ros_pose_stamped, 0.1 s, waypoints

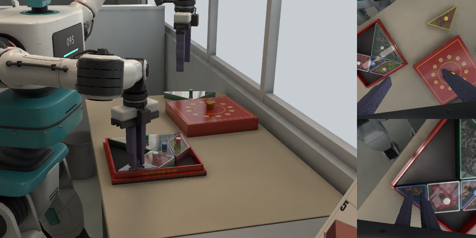R 336 -42 52, 0 1 -100, 59 81 1, 17. L 412 297 255, 0 0 -100, 0 100 0, 128. Base. Camera 619 -1141 593, -14 93 -35, 99 16 2
right_pose: {position: {x: 0.3357, y: -0.0424, z: 0.0515}, orientation: {x: 0.309, y: 0.951, z: 0.003, w: 0.000}}
right_gripper: {position: 0.0168}
left_pose: {position: {x: 0.4119, y: 0.2967, z: 0.2554}, orientation: {x: 0.000, y: 1.000, z: 0.000, w: 0.000}}
left_gripper: {position: 0.1280}
base: {forward: 0.0000, left: 0.0000, turn_left: 0.000}

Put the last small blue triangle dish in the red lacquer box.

right_pose: {position: {x: 0.3361, y: -0.0432, z: 0.0508}, orientation: {x: 0.310, y: 0.951, z: 0.001, w: 0.002}}
right_gripper: {position: 0.0398}
left_pose: {position: {x: 0.4122, y: 0.2966, z: 0.2553}, orientation: {x: 0.000, y: 1.000, z: 0.000, w: 0.000}}
